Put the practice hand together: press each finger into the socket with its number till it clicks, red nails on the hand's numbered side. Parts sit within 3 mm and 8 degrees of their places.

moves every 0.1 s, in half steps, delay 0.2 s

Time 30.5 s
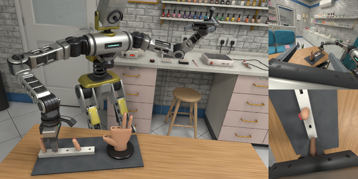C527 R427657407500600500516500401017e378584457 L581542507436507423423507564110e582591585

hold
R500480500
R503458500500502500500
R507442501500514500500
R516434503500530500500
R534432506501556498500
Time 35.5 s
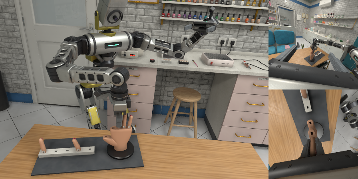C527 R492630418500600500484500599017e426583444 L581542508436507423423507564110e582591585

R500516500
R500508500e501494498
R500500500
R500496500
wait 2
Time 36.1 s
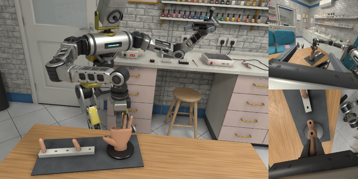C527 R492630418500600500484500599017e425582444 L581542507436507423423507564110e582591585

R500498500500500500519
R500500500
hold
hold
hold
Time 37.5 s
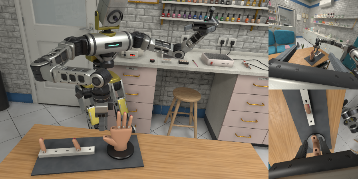C527 R470633414500600500484500599045e402584446 L581542507436507423423507564110e582591585

R424542487
R447538491
R467530495
R486518498
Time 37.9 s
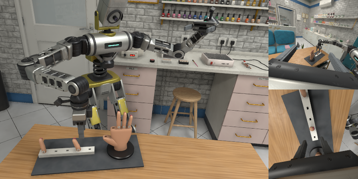C527 R451642411500600500484500599045e390585450 L581542507436507423423507564110e582591585

hold
hold
hold
hold
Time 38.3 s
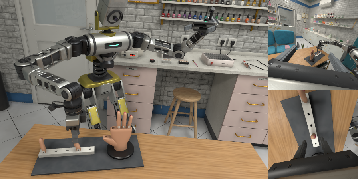C527 R449644410500600500484500599045e389586451 L581542507436507423423507564110e582591585

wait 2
R500518500
R500536500
R500546500
R500546500500500500489
R499538502
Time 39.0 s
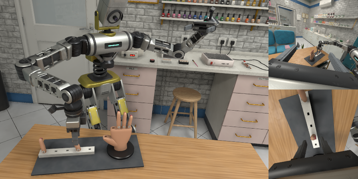C527 R449651410500600500484500599045e390588451 L581542507436507423423507564110e582591585

R500526500
R500514500
hold
hold
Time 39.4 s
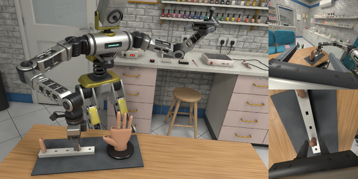C527 R449657411500600500484500599034e390590451 L581542507436507423423507564110e582591585

R500500500500500500466
hold
hold
hold
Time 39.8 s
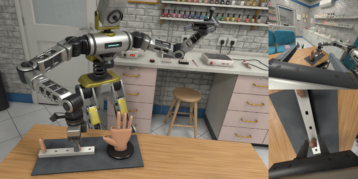C527 R449657411500600500484500599019e390590451 L581542507436507423423507564110e582591585

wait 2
R500480500
R503458500
R514446502
R530444505
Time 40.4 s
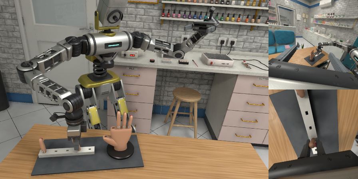C527 R449653411500600500484500599019e390589451 L581542507436507423423507564110e582591585

R559442509
R585442512e565484474
R596446514
R593450515
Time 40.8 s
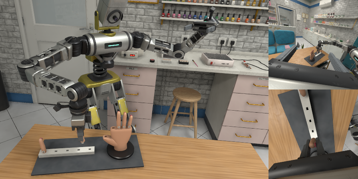C527 R459642412500600500484500599019e398586447 L581542507436507423423507564110e582591585

R569458512
R544466507
R520480501
hold
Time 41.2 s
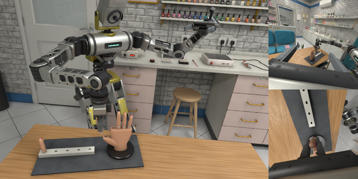C527 R477631415500600500484500599019e411583444 L581542507436507423423507564110e582591585

R500500500
hold
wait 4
R502512501
R503526503
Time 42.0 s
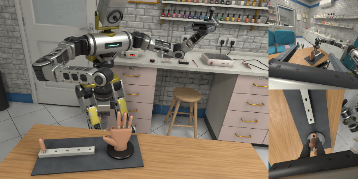C527 R477630415500600500484500599019e412583444 L581542507436507423423507564110e582591585

R503530503
R502528501
R500522500
R500516500
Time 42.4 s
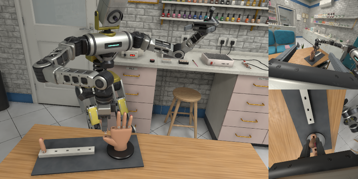C527 R478636415500600500484500599019e412585444 L581542507436507423423507564110e582591585

R500514500
R500512500
hold
R500502500
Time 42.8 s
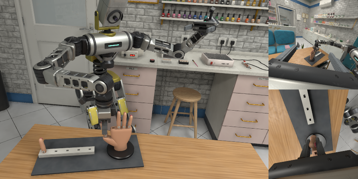C527 R478639415500600500484500599019e412586444 L581542507436507423423507564110e582591585

hold
hold
R500510500
R500518500
R500522500
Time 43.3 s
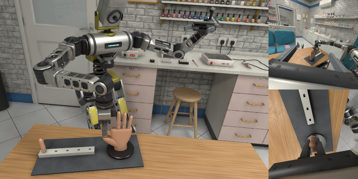C527 R478640415500600500484500599019e412587445 L581542507436507423423507564110e582591585

R499528502
hold
hold
hold
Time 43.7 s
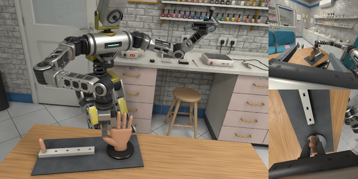C527 R478641415501600499484501599019e412587445 L581542508436507423423507564110e582591585

R498516499
R498508499
R500502500
R500496500
hold
